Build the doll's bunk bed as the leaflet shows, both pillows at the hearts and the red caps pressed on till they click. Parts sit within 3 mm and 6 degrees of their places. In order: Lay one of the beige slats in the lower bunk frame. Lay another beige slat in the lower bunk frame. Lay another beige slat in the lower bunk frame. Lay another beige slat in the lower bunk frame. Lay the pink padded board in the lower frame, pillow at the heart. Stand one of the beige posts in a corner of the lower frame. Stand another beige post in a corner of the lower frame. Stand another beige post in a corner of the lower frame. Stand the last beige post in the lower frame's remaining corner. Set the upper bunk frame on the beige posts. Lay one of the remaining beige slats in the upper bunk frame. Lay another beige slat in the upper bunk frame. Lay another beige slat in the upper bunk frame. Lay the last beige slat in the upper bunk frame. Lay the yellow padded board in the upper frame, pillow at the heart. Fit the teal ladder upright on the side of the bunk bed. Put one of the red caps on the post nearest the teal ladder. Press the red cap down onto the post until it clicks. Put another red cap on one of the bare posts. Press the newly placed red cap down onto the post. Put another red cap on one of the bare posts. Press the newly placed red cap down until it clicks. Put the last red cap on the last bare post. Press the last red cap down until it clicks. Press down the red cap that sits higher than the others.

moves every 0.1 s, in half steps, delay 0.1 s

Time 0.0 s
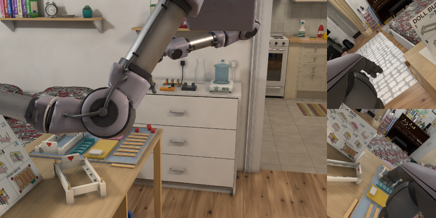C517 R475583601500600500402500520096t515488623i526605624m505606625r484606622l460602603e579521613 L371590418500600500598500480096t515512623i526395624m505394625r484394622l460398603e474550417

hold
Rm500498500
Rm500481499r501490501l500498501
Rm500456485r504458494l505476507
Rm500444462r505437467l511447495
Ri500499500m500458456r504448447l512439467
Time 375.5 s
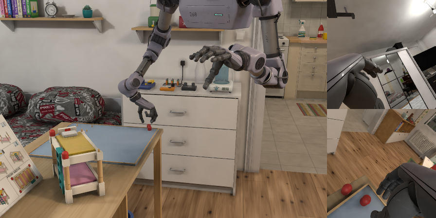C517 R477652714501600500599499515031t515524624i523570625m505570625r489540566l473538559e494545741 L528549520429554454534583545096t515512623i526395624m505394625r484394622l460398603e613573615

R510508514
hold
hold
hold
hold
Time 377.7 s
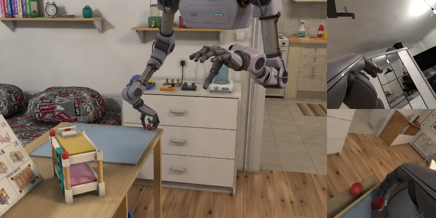C517 R479662717500600500598500519026t515526624i522567625m505567625r489540566l473538559e500553734 L528549520429554454534583545096t515512623i526395624m505394625r484394622l460398603e613573615

Rt500504500i500496500m500495500
Rt500504500i500495500m500495500
Rt500499500i500495500m500494500
Rt501503499i500499500m500498499
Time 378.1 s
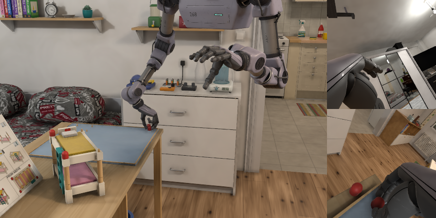C517 R479662717500600500598500519018t515529625i522563625m505561626r489540566l473538559e500553734 L528549520429554454534583545096t515512623i526395624m505394625r484394622l460398603e613573615

Rt501510498i500497499m500496498r500500498l500500499
Rt502518495i500496498m500495497r500500497l500500497
Rt501518494i499493497m500493496
Rt501518494i499491497m500491496r500500497
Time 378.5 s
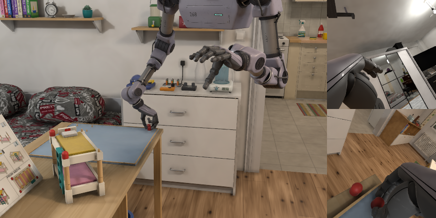C517 R479662717500600500598500519016t515531624i522562625m505560626r489540564l473538558e500553734 L528549520429554454534583545096t515512623i526395624m505394625r484394622l460398603e613573615

Rt501516495i499490497r500500497l500500498
Rl500500498
Rr500500497l500500498
R500490500l500501498
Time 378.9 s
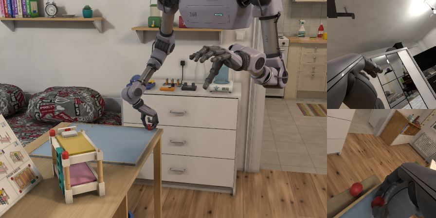C517 R479662717500600500598500519015t515532624i522562625m505560625r489540561l473538555e500553734 L528549520429554454534583545096t515512623i526395624m505394625r484394622l460398603e613573615

R500474500r500501497l500501498
R497464486500504500500
R491462460500510500500r500501498l500501498
R483466431500518500500
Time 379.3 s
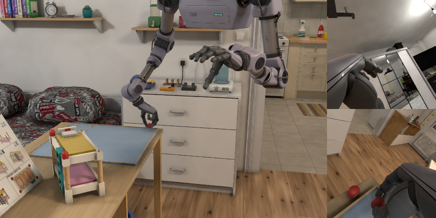C517 R479657716500600500598500518015t515531624i522562625m505560625r488541558l473539553e499550737 L528549520429554454534583545096t515512623i526395624m505394625r484394622l460398603e613573615

R479472409500524500500
R477474401498526499500r500502499l500501499
R475476397498528499500
R477478401500528500500
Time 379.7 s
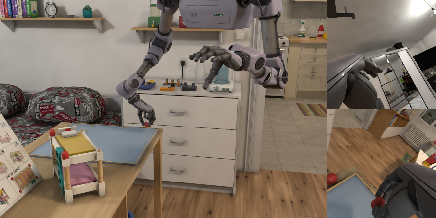C517 R474650696500600500600500501015t515531624i522562625m505560625r488542556l472540551e495552734 L528549520429554454534583545096t515512623i526395624m505394625r484394622l460398603e612573615

R477478398500528500500
R478478396498526499500
R476476400498526499500
R476476400500528500500
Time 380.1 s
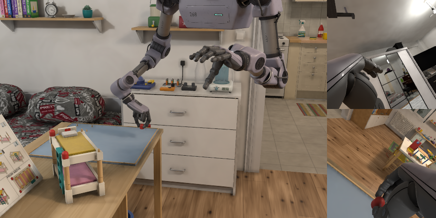C517 R470646678500600501599500484015t515531624i522562625m505560625r488543556l472540551e494557727 L528549520429554454534583545096t515512623i526395624m505394625r484394622l460398603e612573615

R477476398500528500500
R478478399500526500500
R477478401499526502500
R476476400499528502500
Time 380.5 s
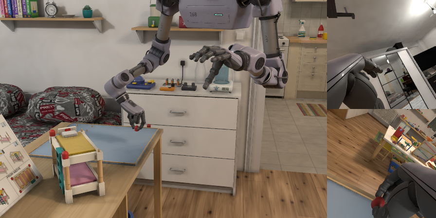C517 R466641657500600501594500465015t515531624i522562625m505560625r488543556l472540551e493564716 L528549520429554454534583545096t515512623i526395624m505394625r484394622l460398603e612573615

R477476398498528499500
R477476401500526500500
R477478401500526500500
R477476398499526502500
